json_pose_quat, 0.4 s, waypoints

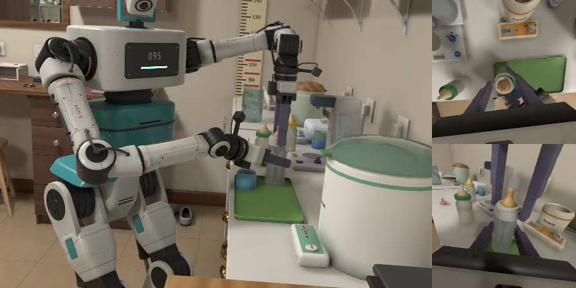R 447 219 76, 16 93 -32, 99 -17 0, 56. L 447 214 145, -1 0 -100, 66 -75 -1, 68. Base. Camera 1126 -909 453, -61 75 -25, 77 64 6
{"right": {"position": [0.447, 0.219, 0.076], "rotation": [0.375, -0.621, -0.525, -0.445], "gripper": 0.056}, "left": {"position": [0.447, 0.214, 0.145], "rotation": [0.003, -0.936, -0.353, 0.003], "gripper": 0.068}, "base": [0.000, 0.000, 0.000]}

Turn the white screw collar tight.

{"right": {"position": [0.447, 0.219, 0.075], "rotation": [0.375, -0.622, -0.524, -0.445], "gripper": 0.048}, "left": {"position": [0.447, 0.213, 0.144], "rotation": [0.005, -0.728, -0.685, 0.003]}}
